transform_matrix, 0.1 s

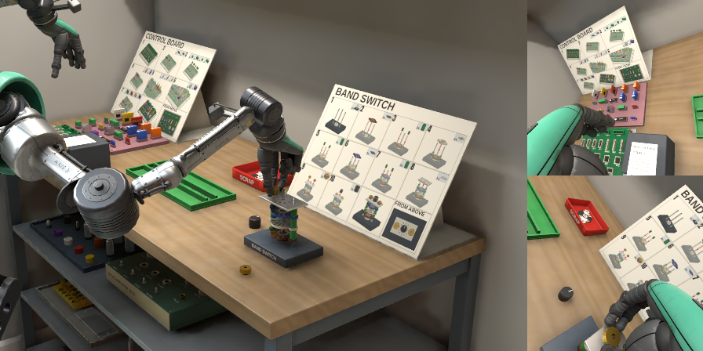R 282 -672 973, -2 1 -100, 100 -8 -2, 21, tips 14 30 124, 24 65 125, 6 67 125, -10 40 61, -21 40 55. L 506 -67 1128, 0 0 -100, -100 0 0, 96, tips 15 12 123, 21 -106 124, 4 -106 125, -13 -107 122, -28 -104 102. Base. Camera -1092 -1107 1525, 89 30 -34, 32 -95 1
right matrix: 0.082 0.996 -0.016 0.282 0.997 -0.082 0.007 -0.672 0.006 -0.016 -1.000 0.973; gripper: 0.021; thumb: 0.014 0.030 0.124; index: 0.024 0.065 0.125; middle: 0.006 0.067 0.125; ring: -0.010 0.040 0.061; little: -0.021 0.040 0.055
left matrix: 0.001 -1.000 0.000 0.506 -1.000 -0.001 0.000 -0.067 0.000 0.000 -1.000 1.128; gripper: 0.096; thumb: 0.015 0.012 0.123; index: 0.021 -0.106 0.124; middle: 0.004 -0.106 0.125; ring: -0.013 -0.107 0.122; little: -0.028 -0.104 0.102
base: 0.000 0.000 0.000

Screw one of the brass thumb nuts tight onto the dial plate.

right matrix: -0.427 0.904 -0.010 0.282 0.904 0.427 0.003 -0.674 0.007 -0.008 -1.000 0.974; gripper: 0.014; thumb: 0.015 0.033 0.124; index: 0.024 0.061 0.125; middle: 0.006 0.063 0.125; ring: -0.010 0.040 0.066; little: -0.021 0.039 0.060
left matrix: 0.000 -1.000 0.000 0.506 -1.000 0.000 0.000 -0.067 0.000 0.000 -1.000 1.127
